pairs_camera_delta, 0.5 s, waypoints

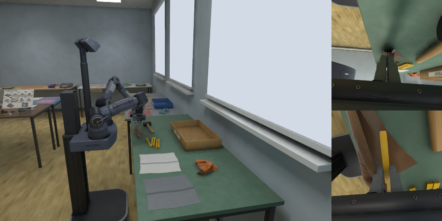R -240 156 1843, -1 97 24, 100 -1 5, 11. L -300 114 2027, 15 82 -55, 98 -5 19, 2. Base. Camera 688, 0 -97 -25

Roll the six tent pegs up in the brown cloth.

R: position x=+0 y=+0 z=+0 rotation rx=-0.1 ry=+0.2 rz=+0.0 grip=-11 | L: position x=+1 y=-2 z=+7 rotation rx=+0.1 ry=-0.7 rz=+0.1 grip=-2 | base forward=+0 left=+0 turn_left=+0.0
